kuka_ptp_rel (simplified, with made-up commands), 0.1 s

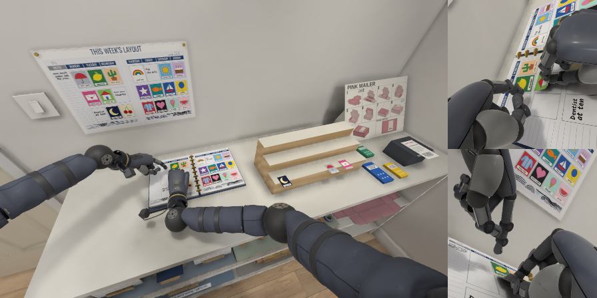R joints 48 -2 -90 67 139 73 -70, 624 114 34, 76 8 -64, 65 -7 76, 0, tips 16 42 123, 17 52 125, 6 45 63, -10 43 56, -22 42 51. L joints 69 47 -84 82 84 -41 -11, 624 207 49, 2 -2 -100, -74 68 -3, 0, tips 33 -78 94, 29 -110 122, 6 -41 64, -10 -37 59, -22 -38 54. Torso joints 667. Base. Head -9 42. Camera 133 -13 605, 73 -11 -67, -15 -99 0

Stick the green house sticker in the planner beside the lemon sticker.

L: PTP_REL {A1 -0.05, A2 -0.31, A3 -0.13, A4 0.15, A5 -0.59, A6 0.12, A7 0.72}
